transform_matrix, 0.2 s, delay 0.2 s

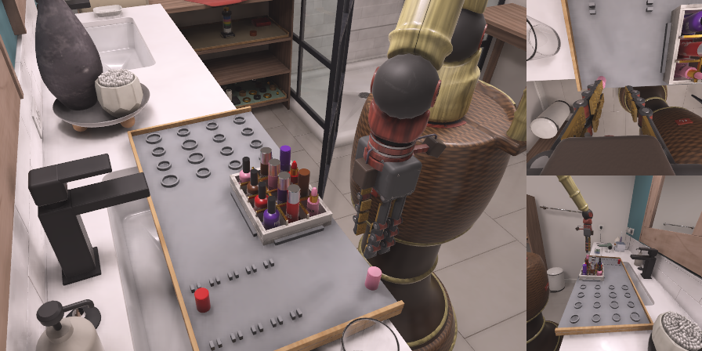R 461 247 116, 0 -1 -100, -15 -99 1, 40. Base. Camera 874 585 648, -40 -67 -63, -86 52 0
matrix: 0.989 -0.149 0.002 0.461 -0.149 -0.989 -0.014 0.247 0.004 0.013 -1.000 0.116; gripper: 0.040
base: 0.000 0.000 0.000

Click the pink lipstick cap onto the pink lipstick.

matrix: 0.989 -0.148 0.003 0.463 -0.148 -0.989 -0.001 0.278 0.003 0.001 -1.000 0.089
